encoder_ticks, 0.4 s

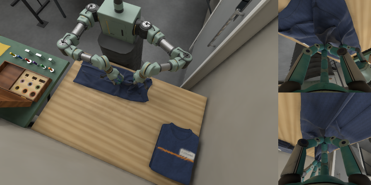R joints 92 5 -88 97 -111 79 70, 432 158 890, 0 42 -91, -100 0 0, 2, tips 0 -11 145, 7 4 144, -8 4 144. L joints 94 69 -79 118 -102 105 9, 398 277 937, 0 -35 -94, 98 -16 6, 2, tips 0 8 148, 7 -5 148, -8 -5 148. Torso joints 255. Base. Camera 777 414 1822, -32 -8 -94, -36 93 4
3100,2110,1045,3155,786,2945,2842,2,0,-11,145,7,4,144,-8,4,144,3119,2831,1149,3394,890,3237,2146,2,0,8,148,7,-5,148,-8,-5,148,255,0,0,2048

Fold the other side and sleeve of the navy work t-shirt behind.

3126,2107,1062,3080,824,2961,2767,0,0,-4,141,-2,-1,139,0,0,139,3183,2751,1143,3251,867,3315,2069,6,0,-8,140,-12,7,136,10,6,137,255,0,0,2048
